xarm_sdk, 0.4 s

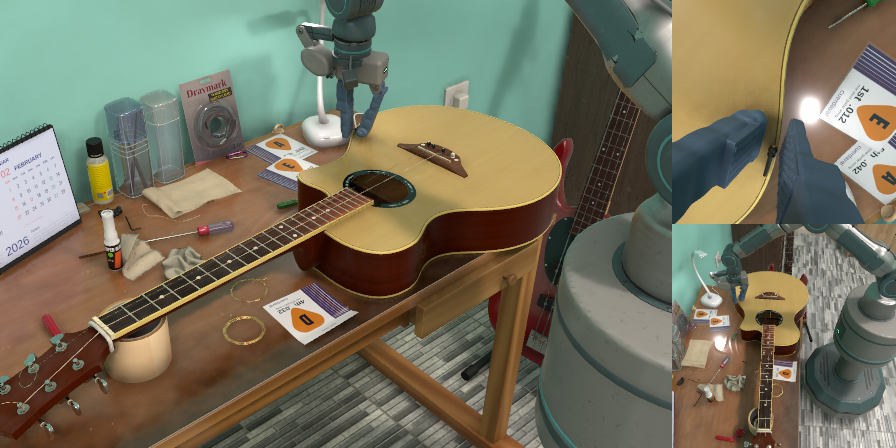R 687 -33 97, 1 0 -100, 88 47 1, 15. Camera -293 861 786, 62 -55 -56, -66 -76 1
arm.set_servo_cartesian([687.3, -33.1, 97.2, 179.6, 0.5, 118.2])
arm.set_gripper_position(141)

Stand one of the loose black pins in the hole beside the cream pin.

arm.set_servo_cartesian([685.3, -34.0, 89.2, 179.6, 0.5, 118.1])
arm.set_gripper_position(92)
